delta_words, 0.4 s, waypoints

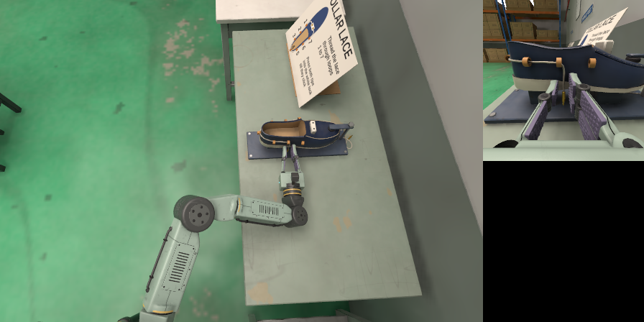R 179 948 404, -1 1 100, 100 0 1, 18. Base. Camera 1024, 0 93 36, 100 0 0

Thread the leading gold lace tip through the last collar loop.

R down 7 near 1 tipaway 0
